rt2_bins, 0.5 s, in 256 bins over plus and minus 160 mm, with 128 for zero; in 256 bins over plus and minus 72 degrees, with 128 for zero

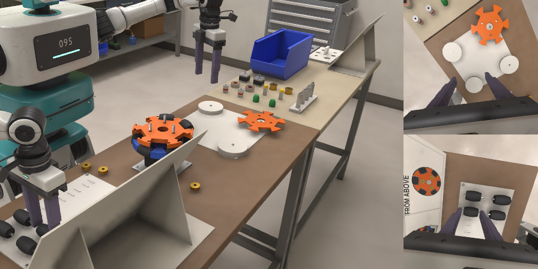R 403 -341 898, 0 0 -100, -100 6 0, 55. L 409 373 1052, 0 0 -100, 89 -46 0, 87. Base. Camera 1008 -764 1520, -41 78 -48, 87 49 6

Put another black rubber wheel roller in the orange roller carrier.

0 129 129 135 128 128 129 188 128 128 128 128 128 128 82 128 128 128
